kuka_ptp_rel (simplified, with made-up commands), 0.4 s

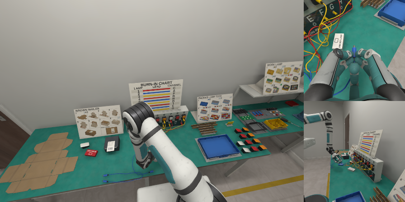R joints -34 57 128 81 -52 149, 453 29 117, 49 -60 -63, -78 1 -62, 14, tips 0 -17 147, 16 -5 147, 6 5 143, 12 -17 93, -8 -4 143. Torso joints 834. Base. Camera 26 176 1010, 76 -12 -64, -16 -99 0

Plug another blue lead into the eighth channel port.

PTP_REL {A1 20.07, A2 -2.10, A3 7.84, A4 -38.24, A5 -7.05, A6 2.30}
GRIP(12.6)
